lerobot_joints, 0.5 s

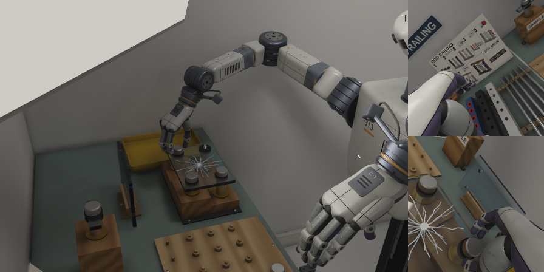R joints 125 73 -128 103 99 -48 0, 552 -368 925, 0 0 -100, 90 43 0, 43, tips 15 18 124, 24 76 125, 6 75 125, -10 40 66, -21 39 59. L joints 106 68 -62 116 87 -101 46, 459 306 1137, 0 0 -100, -100 0 0, 96, tips 15 12 123, 21 -106 124, 4 -106 125, -13 -107 122, -28 -104 102. Torso joints 595. Base. Camera 798 692 1596, -26 -83 -50, -96 30 0
{"right_j1.pos": 125.1, "right_j2.pos": 73.3, "right_j3.pos": -127.8, "right_j4.pos": 102.6, "right_j5.pos": 98.5, "right_j6.pos": -47.5, "right_j7.pos": 0.1, "right_grip.pos": 45, "right_thumb_x.pos": 15.2, "right_thumb_y.pos": 17.8, "right_thumb_z.pos": 124.2, "right_index_x.pos": 23.9, "right_index_y.pos": 75.6, "right_index_z.pos": 125.2, "right_middle_x.pos": 6.4, "right_middle_y.pos": 75.5, "right_middle_z.pos": 124.9, "right_ring_x.pos": -9.7, "right_ring_y.pos": 40.0, "right_ring_z.pos": 65.7, "right_little_x.pos": -21.0, "right_little_y.pos": 39.1, "right_little_z.pos": 59.4, "left_j1.pos": 106.1, "left_j2.pos": 67.9, "left_j3.pos": -61.9, "left_j4.pos": 116.2, "left_j5.pos": 86.8, "left_j6.pos": -101.1, "left_j7.pos": 46.1, "left_grip.pos": 100, "left_thumb_x.pos": 15.1, "left_thumb_y.pos": 12.0, "left_thumb_z.pos": 123.1, "left_index_x.pos": 21.1, "left_index_y.pos": -105.7, "left_index_z.pos": 124.2, "left_middle_x.pos": 4.0, "left_middle_y.pos": -106.2, "left_middle_z.pos": 125.3, "left_ring_x.pos": -12.5, "left_ring_y.pos": -106.9, "left_ring_z.pos": 121.5, "left_little_x.pos": -28.1, "left_little_y.pos": -104.4, "left_little_z.pos": 102.2, "t1.pos": 594.5, "forward.pos": 0.0, "left.pos": 0.0, "turn_left.pos": 0.0}

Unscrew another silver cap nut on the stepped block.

{"right_j1.pos": 109.8, "right_j2.pos": 68.8, "right_j3.pos": -109.6, "right_j4.pos": 112.6, "right_j5.pos": 60.6, "right_j6.pos": -74.6, "right_j7.pos": 74.7, "right_grip.pos": 44, "right_thumb_x.pos": 15.5, "right_thumb_y.pos": 17.4, "right_thumb_z.pos": 124.3, "right_index_x.pos": 23.9, "right_index_y.pos": 76.1, "right_index_z.pos": 125.2, "right_middle_x.pos": 6.3, "right_middle_y.pos": 75.3, "right_middle_z.pos": 124.9, "right_ring_x.pos": -9.7, "right_ring_y.pos": 40.0, "right_ring_z.pos": 65.8, "right_little_x.pos": -20.8, "right_little_y.pos": 39.1, "right_little_z.pos": 59.4, "left_j1.pos": 105.7, "left_j2.pos": 68.2, "left_j3.pos": -62.0, "left_j4.pos": 116.5, "left_j5.pos": 86.7, "left_j6.pos": -100.7, "left_j7.pos": 46.1, "left_grip.pos": 100, "left_thumb_x.pos": 15.1, "left_thumb_y.pos": 12.0, "left_thumb_z.pos": 123.1, "left_index_x.pos": 21.1, "left_index_y.pos": -105.7, "left_index_z.pos": 124.2, "left_middle_x.pos": 4.0, "left_middle_y.pos": -106.2, "left_middle_z.pos": 125.3, "left_ring_x.pos": -12.5, "left_ring_y.pos": -106.9, "left_ring_z.pos": 121.5, "left_little_x.pos": -28.1, "left_little_y.pos": -104.4, "left_little_z.pos": 102.2, "t1.pos": 597.2, "forward.pos": 0.0, "left.pos": 0.1, "turn_left.pos": 0.0}
